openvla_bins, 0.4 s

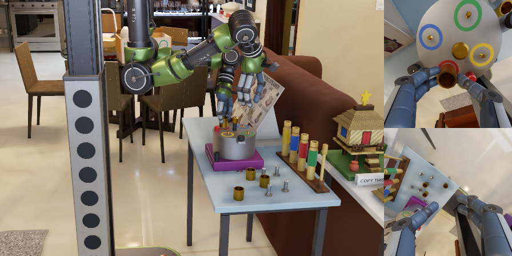R 182 -85 1354, -2 94 34, -64 25 -73, 34, tips 0 -27 145, 12 25 147, -12 25 146. L 128 -39 1786, 1 92 39, -42 36 -83, 29, tips 0 24 145, 12 -23 146, -12 -23 147. Base. Camera 1501, 1 -94 -34

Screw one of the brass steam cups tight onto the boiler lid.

128 128 128 128 128 128 70 128 128 128 128 128 128 128 128 128 123 123 139 124 87 115 87 128 135 128 128 122 128 128 122 128 128 128 128
